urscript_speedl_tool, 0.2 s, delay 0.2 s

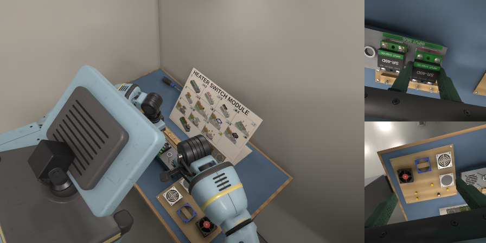R 49 735 347, 0 100 0, -64 0 77, 110. L -95 903 675, 1 100 0, -64 0 77, 44. Base. Camera 973, 3 76 64, 100 -4 0

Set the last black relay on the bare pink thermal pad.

speedl(in_tool([0.000, 0.000, 0.000, 0.00, 0.00, 0.00]), a=5) # right
rq_move(0) # right
speedl(in_tool([0.000, 0.001, 0.017, -0.17, 0.16, 0.00]), a=5) # left
rq_move(175) # left
set_base([0.000, 0.000, 0.00])
